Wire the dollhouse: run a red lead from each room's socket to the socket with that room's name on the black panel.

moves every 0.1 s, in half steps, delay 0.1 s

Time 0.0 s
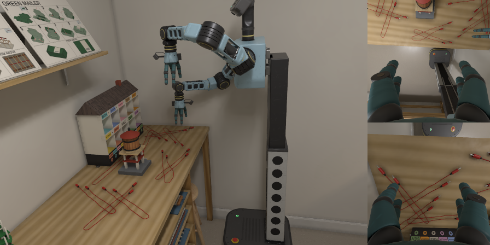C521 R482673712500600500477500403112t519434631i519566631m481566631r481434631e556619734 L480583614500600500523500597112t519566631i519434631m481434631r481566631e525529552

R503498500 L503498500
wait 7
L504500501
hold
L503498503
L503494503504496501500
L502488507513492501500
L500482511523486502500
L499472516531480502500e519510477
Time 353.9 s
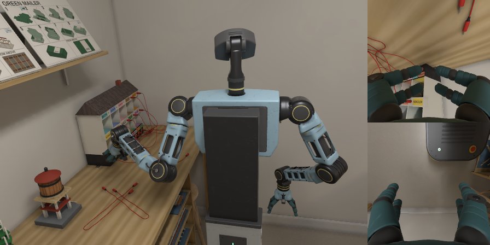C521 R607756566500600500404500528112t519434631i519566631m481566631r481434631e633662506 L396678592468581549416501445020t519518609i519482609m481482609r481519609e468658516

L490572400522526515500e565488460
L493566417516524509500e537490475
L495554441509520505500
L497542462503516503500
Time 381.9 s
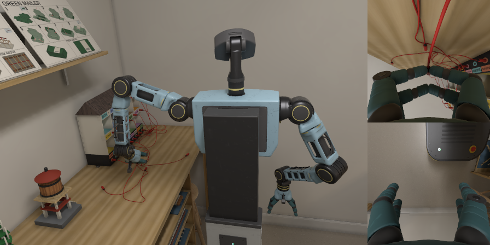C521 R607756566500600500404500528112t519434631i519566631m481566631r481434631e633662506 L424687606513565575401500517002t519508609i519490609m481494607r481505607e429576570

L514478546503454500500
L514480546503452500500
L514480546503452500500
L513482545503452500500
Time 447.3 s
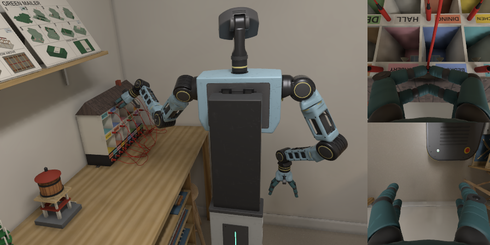C521 R612739581500600500404500527112t519434631i519566631m481566631r481434631e638644521 L388632678421556524471499404002t519508608i519490609m481495607r481504607e464631603

hold
L480500501
L491498497
L503496497t500484485m500519479
L504496496t500489490i500518483m500514486r500487486
Lt500500497i500505494m500500497r500500497
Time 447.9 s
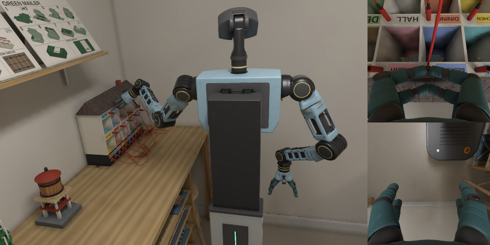C521 R612739581500600500404500527112t519434631i519566631m481566631r481434631e638644521 L388632678421556524471499404002t519508608i519490609m481495607r481504607e464632603

Lt500508500i500494499m500489501r500511501
L501496496t500510501i500492500m500488502r500512502
Lt500510502i500491501
Lt500504501i500495501
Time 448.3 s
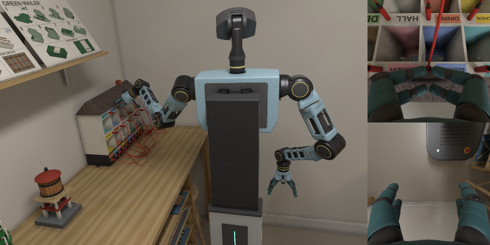C521 R611739581500600500404500527112t519434631i519566631m481566631r481434631e638644521 L388631678420556523472500404010t519513608i519487608m481488607r481511608e464632603

Li500499501
L504498498
L513492495498500496500
L524484489498500493500
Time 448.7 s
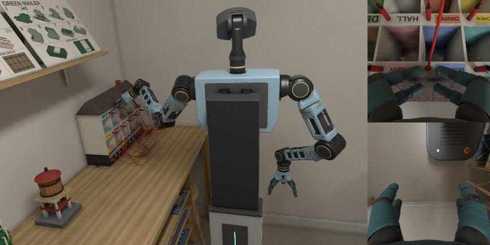C521 R611739581500600500404500527112t519434631i519566631m481566631r481434631e638644521 L388631678420556523472500404019t519518609i519483609m481483609r481516609e464632603

L539476485498498490500
L550470482498498490500
L559466481497498489500
L559466481495498487500e523498516
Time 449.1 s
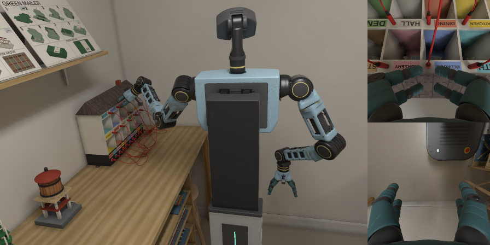C521 R611739581500600500404500527112t519434631i519566631m481566631r481434631e638644521 L394629677423560522472500404018t519517609i519483609m481483609r481517609e466632604

L543476486e519496515
hold
hold
hold
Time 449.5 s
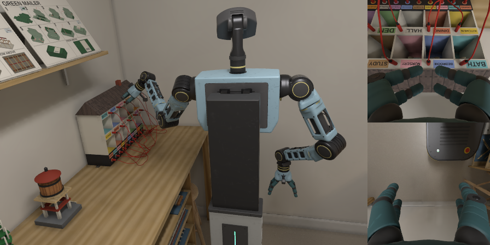C521 R612739581500600500404500527112t519434631i519566631m481566631r481434631e638644521 L401624675426564521473500404018t519517609i519483609m481483609r481517609e469632606

hold
hold
B499500500
B493497500
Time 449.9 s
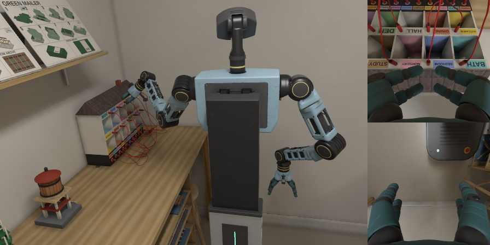C521 R611739581500600500404500527112t519434631i519566631m481566631r481434631e638644521 L401625674426564520473499404018t519517609i519483609m481483609r481517609e469632606

B482491500
B468484500
B456478500
L505488483 B447474499
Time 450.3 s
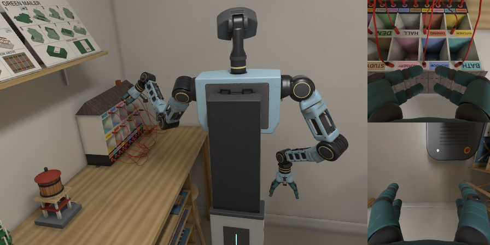C521 R612739575500600499404501527112t519434631i519566631m481566631r481434631e639644514 L402626669426565520473499404018t519517609i519483609m481483609r481517609e470632599

B443472499
B443472500
B446473500
B453476500
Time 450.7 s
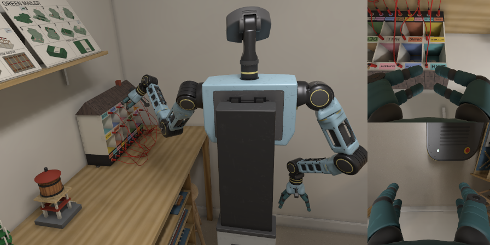C521 R617738549500600500404500528112t519434631i519566631m481566631r481434631e643644489 L408624642426564521473500404018t519517609i519483609m481483609r481517609e475632574

B462481499
B475488500
B488495500
hold
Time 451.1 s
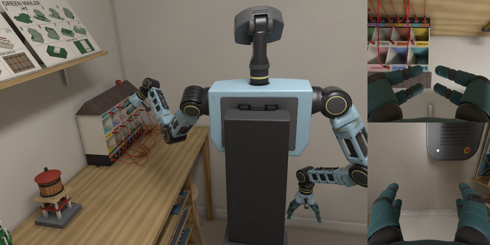C521 R621739530500600500404500528112t519434631i519566631m481566631r481434631e647644471 L411623624426564521473500404018t519517609i519483609m481483609r481517609e478632557

hold
hold
hold
hold
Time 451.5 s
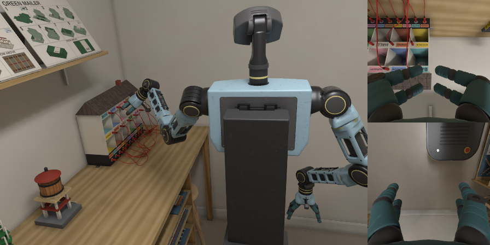C521 R621739531500600499404500528112t519434631i519566631m481566631r481434631e647644471 L411625626426564520473499404018t519517609i519483609m481483609r481517609e478632556

hold
hold
hold
L492500479501496501500t500505500i500495500m500495500r500505500
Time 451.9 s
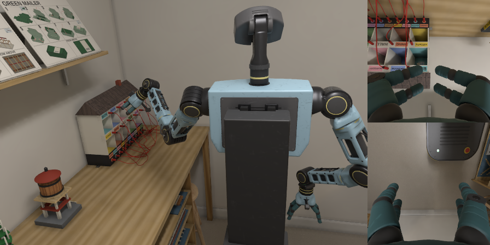C521 R621739530500600500404500528112t519434631i519566631m481566631r481434631e647644471 L411624624426564521473500404018t519517609i519483609m481483609r481517609e478632556

L480498451502490504500t500514506i500485506m500485506r500515506
L468500417503484506500t500523517i500473521m500474521r500527521
L457504397502480507500t500534521i500466521m500466521r500535521
L451510383502480507500t500534516i500465516m500465516r500535516
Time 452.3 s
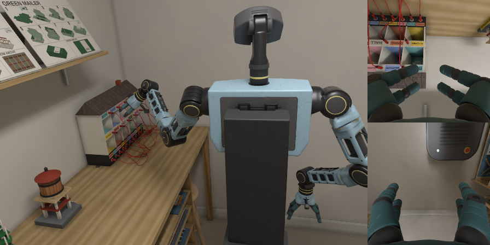C521 R621739531500600500404500528112t519434631i519566631m481566631r481434631e647644471 L408625619424563518477500403041t519529616i519472616m481472615r481528616e478634553

L450514378500480506500
L448518377500482506500t500513501i500484501m500484501r500516501
L450520378499482507500t500506500
L450522378499484507500
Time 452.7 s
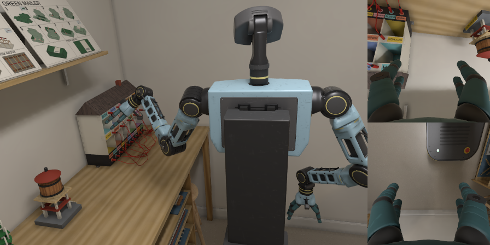C521 R621739531500600500404500528112t519434631i519566631m481566631r481434631e647644471 L400627599421560511487500401109t518563631i519438632m481438631r481562632e477640543

L450524378499484507500t500501500
L448524377500484506500
L450526378500484506500
L448528380500484506500
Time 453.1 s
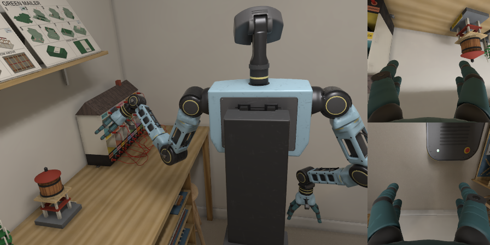C521 R621739531500600500404500528112t519434631i519566631m481566631r481434631e647644471 L391631580418557504495500400112t518566631i519434631m481434631r481566631e477645532

L448530380499484504500
L447534381499484504500
L448536383497482506500
L447540384499482507500
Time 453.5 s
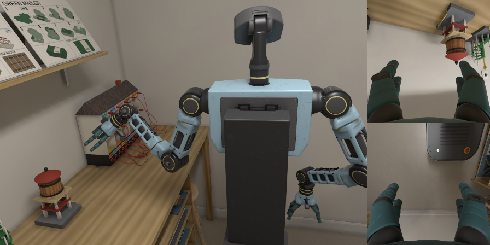C521 R621739531500600500404500528112t519434631i519566631m481566631r481434631e647644471 L382636560417555497504500400112t518566631i519434631m481434631r481566631e479647522

L446540388499482507500
L449542400500484506500
L455538416500484506500
L466534437499486504500
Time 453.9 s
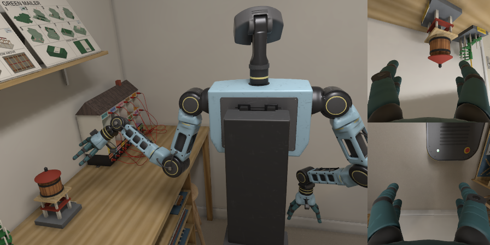C521 R621739531500600500404500528112t519434631i519566631m481566631r481434631e647644471 L373642541415552489513500401112t518566631i519434631m481434631r481566631e480648515

L476526455499490504500
L486514474
L495506487
L500502497500498500500
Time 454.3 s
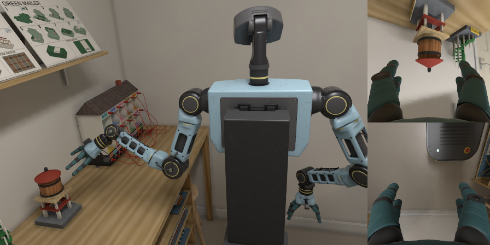C521 R621739531500600500404500528112t519434631i519566631m481566631r481434631e647644471 L368647532415550483520500402112t518566631i519434631m481434631r481566631e480648512

L501500499
hold
hold
hold
hold
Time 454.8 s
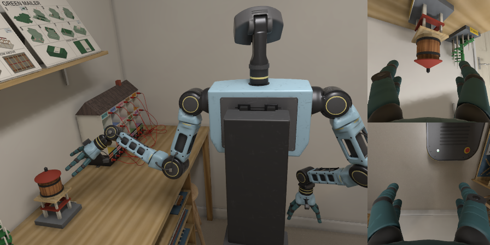C521 R621739531500600500404500528112t519434631i519566631m481566631r481434631e647644471 L368648532415550482520500402112t518566631i519434631m481434631r481566631e479648513

L501498501
hold
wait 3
L486522495499500504500
L467544491499500510500
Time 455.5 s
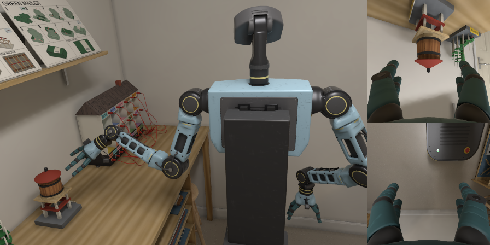C521 R621739531500600500404500528112t519434631i519566631m481566631r481434631e647644471 L368648532415550482520500402112t518566631i519434631m481434631r481566631e479648513

L449560487499500513500
L440560485498500514500
L434556485498500511500
L432552485498502511500
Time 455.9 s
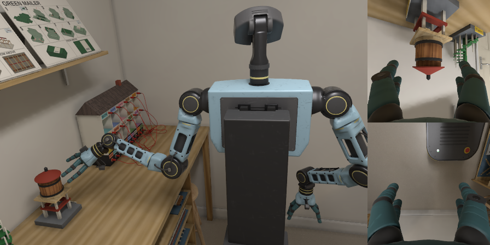C521 R621739531500600500404500528112t519434631i519566631m481566631r481434631e647644471 L361656531413545481521500402112t518566631i519434631m481434631r481566631e478647512

L430548484498502511500
L430542484499502513500
L439534486498500511500
L450524489499500510500
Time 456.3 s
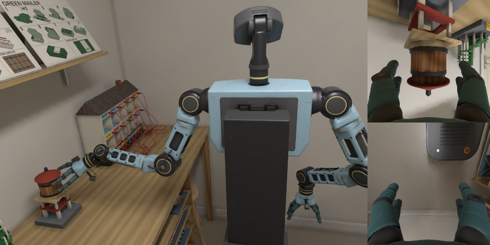C521 R621739531500600500404500528112t519434631i519566631m481566631r481434631e647644471 L349664528410539481520500402112t518566631i519434631m481434631r481566631e471644513

L464516491
L476508494
L487502496500500503500
hold
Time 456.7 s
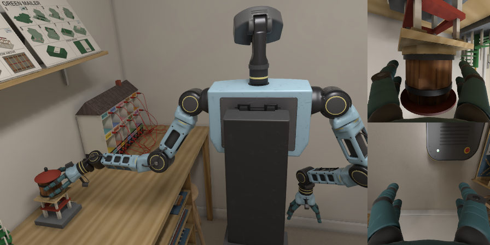C521 R621739531500600500404500528112t519434631i519566631m481566631r481434631e647644471 L342668527408535481521500402112t518566631i519434631m481434631r481566631e465641515

hold
Lt500495500i500505500m500506500r500495500
hold
hold
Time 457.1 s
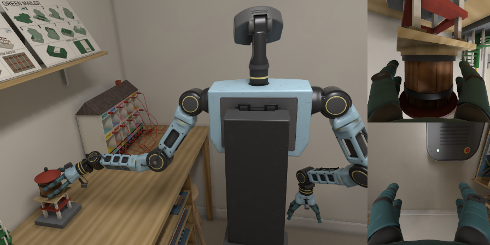C521 R621739531500600500404500528112t519434631i519566631m481566631r481434631e647644471 L341668527408534481521500402112t518565631i519435631m481435631r481565631e464641516

R501500499 Lt500496500i500504500m500505500r500496500
Lt500496500i500504500m500505500r500496500
Lt500496500i500504500m500505500r500496500
Lt500496500i500504500m500505500r500496500
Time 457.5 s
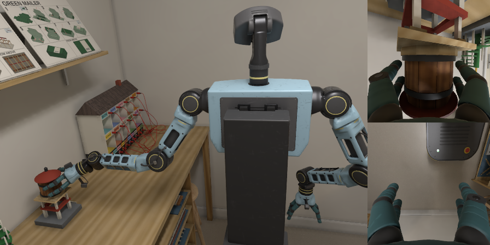C521 R621739531500600500404500528112t519434631i519566631m481566631r481434631e647644471 L341668527408534481521500402100t518558631i519441631m481443631r481559631e464641516

Lt500496500i500504500m500505500r500496500
Lt500496500i500504500m500505500r500496500
Lt500496500i500504500m500505500r500496500
Lt500496500i500504500m500499500r500496500
Lt500496500i500504500m500499500r500501500
Lt500496500i500504500
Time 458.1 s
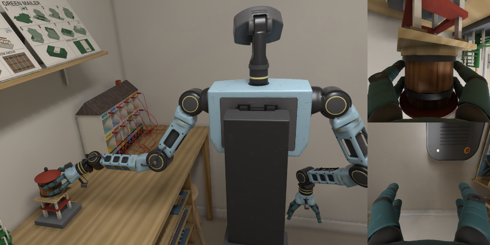C521 R621739531500600500404500528112t519434631i519566631m481566631r481434631e647644471 L341668527408534481521500402087t518551631i519448631m481447631r481553631e464640516

Lt500501500i500499500m500501500r500500499
Lt500486500i500523500m500526500r500475500
Lt500469497i500547493m500549493r500451493
L501496499t500457492i500562481m500564481r500437482
L501486499
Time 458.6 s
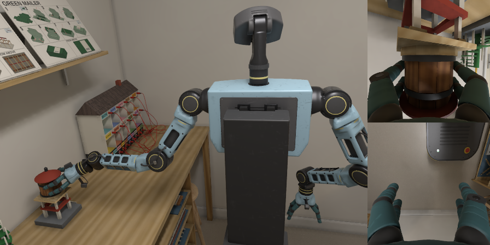C521 R621739531500600500404500528112t519434631i519566631m481566631r481434631e647644471 L341668527408534481521500402081t518548631i519451632m481449631r481550631e464641516

L501472499i500561480
L503452500
L503432500
L507418498
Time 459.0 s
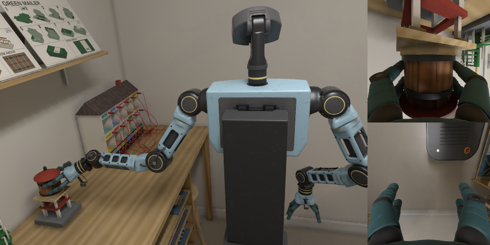C521 R620738531501600500404501528112t519434631i519566631m481566631r481434631e647644471 L340665527408535480521500402080t519548631i519451632m481449631r481549631e465641515

L510412498
L510418498
L506430500
L504450498
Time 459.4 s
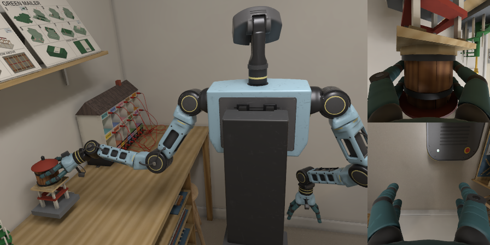C521 R621738531500600500404500528112t519434631i519566631m481566631r481434631e647644471 L341653527408535481521500402080t519548631i519451632m481449631r481549631e464641513

L504462498
L504474498
hold
hold
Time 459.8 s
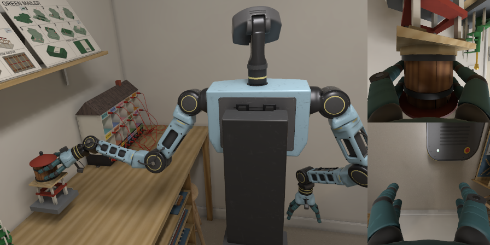C521 R620738531500600500404500528112t519434631i519566631m481566631r481434631e647644471 L340648527408535481521500402080t519548631i519451632m481449631r481549631e464640513

hold
hold
L524494515
L543496536
L571500562
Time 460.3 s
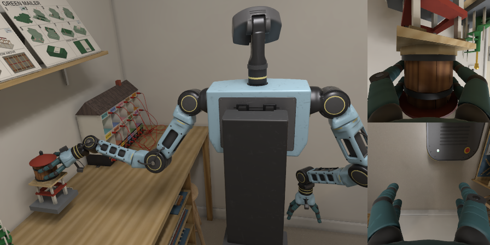C521 R620738531500600500404500528112t519434631i519566631m481566631r481434631e647644471 L341648527408534481521500402080t519548631i519451632m481450631r481549631e464640513

L589502581
L600504592
L603506597e565528545
L603506597
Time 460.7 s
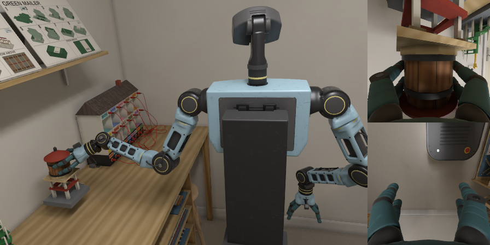C521 R620738531500600500404500528112t519434631i519566631m481566631r481434631e647644471 L353650539408534480521500402080t519548631i519451632m481450631r481549631e472645517

L603506597
L605506596
L605506596
L605506596
